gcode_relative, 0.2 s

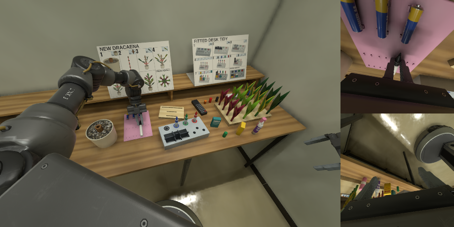R 559 -452 133, 0 42 -91, -100 0 0, 110. L 500 386 23, -38 -28 -88, 59 -81 0, 15. Base. Head 22 47. Camera 124 30 629, 63 25 -73, 37 -93 0

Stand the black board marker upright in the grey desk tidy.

T2 G91 G1 X0.4 Y-1.0 Z16.1 A0.2 B-0.4 C-0.5 S0.3
